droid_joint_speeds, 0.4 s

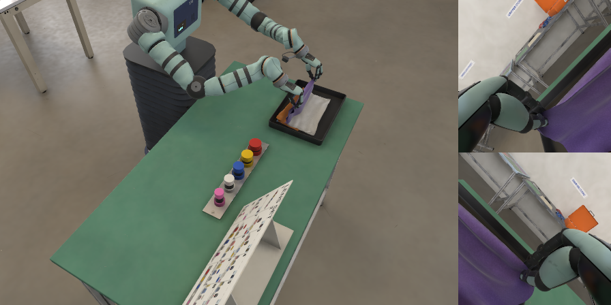R joints 59 20 -33 74 35 -82 69, 676 -87 116, 24 0 -97, 97 -1 24, 0, tips 14 28 104, 19 39 104, 3 38 105. L joints 57 23 -32 77 35 -80 65, 677 113 116, 25 0 -97, -97 0 -25, 0, tips 13 -32 105, 18 -43 106, 4 -42 106. Torso joints 256. Base. Camera 970 -1185 1103, -32 57 -76, 87 49 0

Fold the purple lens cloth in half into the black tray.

[0.04, -0.05, -0.06, -0.24, -0.08, 0.21, -0.07, 1.00, 0.000, 0.000, 0.000, 0.000, 0.000, 0.000, 0.000, 0.000, 0.000, 0.05, -0.03, -0.07, -0.24, -0.04, 0.21, -0.06, 1.00, 0.000, 0.000, 0.000, 0.000, 0.000, 0.000, 0.000, 0.000, 0.000, -0.002, 0.000, 0.000, 0.000]
